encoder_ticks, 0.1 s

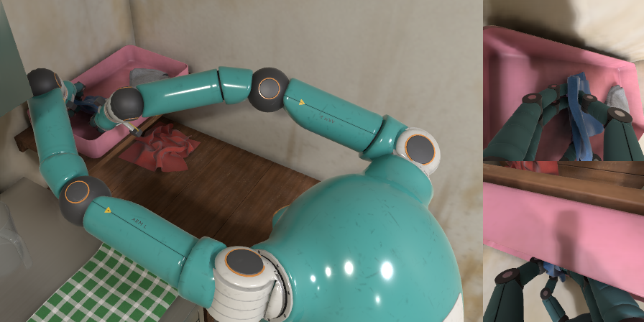R joints 136 4 -114 42 -89 58 137, 691 150 1081, 77 -2 -64, -28 89 -37, 0, tips 0 -23 144, 12 -6 143, -12 -6 144. L joints 103 47 -53 45 -90 66 -54, 774 183 1087, 55 -39 -74, 13 -83 54, 2, tips 0 24 144, 12 4 145, -12 5 144. Torso joints 443. Base. Camera -266 534 1848, 54 -49 -68, -66 -75 2
3598,2095,753,2526,1038,2703,3605,0,0,-23,144,12,-6,143,-12,-6,144,3221,2580,1442,2561,1026,2796,1430,2,0,24,144,12,4,145,-12,5,144,443,0,0,2048

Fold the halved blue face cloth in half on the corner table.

3603,2094,755,2526,1040,2707,3605,0,0,-15,141,12,-11,141,-12,-11,141,3224,2583,1442,2562,1025,2799,1432,0,0,13,141,12,11,141,-12,11,141,443,0,0,2048
